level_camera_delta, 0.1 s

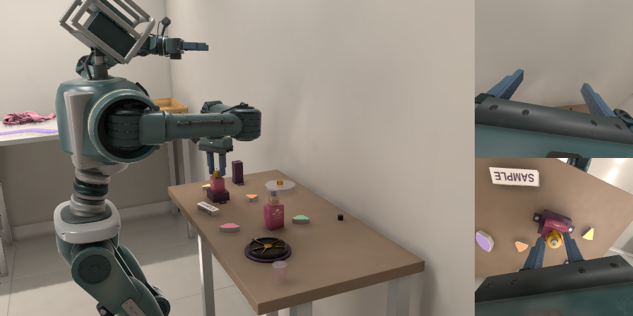R -88 499 1555, 0 100 0, -81 0 59, 36. L -118 94 1686, 100 7 -2, -1 -11 -99, 110. Base. Camera 595, -1 28 96, 100 4 0

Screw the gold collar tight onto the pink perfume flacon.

R500500500500442500500 L500500500
